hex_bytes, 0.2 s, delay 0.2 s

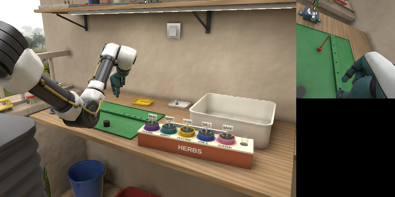R -154 325 1060, -4 100 6, -45 -7 89, 7, tips 15 31 125, 16 62 125, 7 43 75, -10 40 66, -21 39 60. Base. Camera 479, 0 31 95, 100 1 0

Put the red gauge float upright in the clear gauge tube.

8DAA5284980982A6AEEDC800800800800800800800800800800800800800800800800800800
